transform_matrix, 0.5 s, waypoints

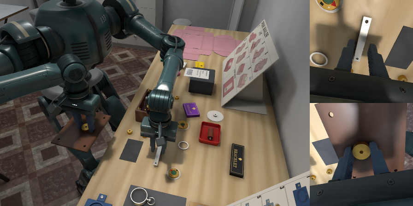R 319 -215 133, 0 -1 -100, -92 -40 0, 29. L 505 -76 38, 0 0 -100, -89 -45 0, 25. Base. Camera 804 -472 646, -48 60 -63, 77 64 2
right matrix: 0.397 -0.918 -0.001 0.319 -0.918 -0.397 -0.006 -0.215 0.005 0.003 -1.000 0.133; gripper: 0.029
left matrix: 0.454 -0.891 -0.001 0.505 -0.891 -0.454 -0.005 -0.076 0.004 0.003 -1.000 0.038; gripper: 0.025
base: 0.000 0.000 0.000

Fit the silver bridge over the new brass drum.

right gripper: 0.000
left matrix: 0.454 -0.891 0.002 0.505 -0.891 -0.454 -0.003 -0.076 0.004 -0.001 -1.000 0.017
